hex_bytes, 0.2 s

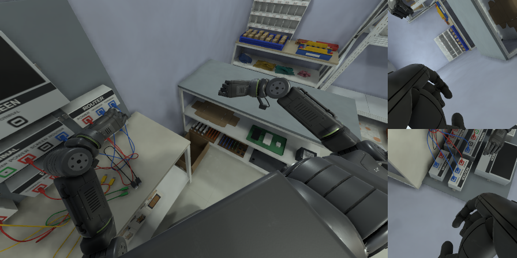R 136 341 483, -31 42 85, -94 0 -34, 13, tips 15 22 90, 15 57 91, 6 36 62, -8 34 55, -18 33 50. L -295 338 325, -46 17 87, -88 0 -47, 14, tips 14 -21 90, 14 -58 91, 5 -37 62, -8 -34 55, -18 -33 50. Base. Head -25 52. Camera 1516, 0 79 61, 100 0 0

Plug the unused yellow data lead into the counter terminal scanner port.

8017FC7FF800800800D5F8008008008008008008008008008008008008008008007FF7FC7FE800800800D2A8008008008008008008008008008008008008008008007FF81B848800800
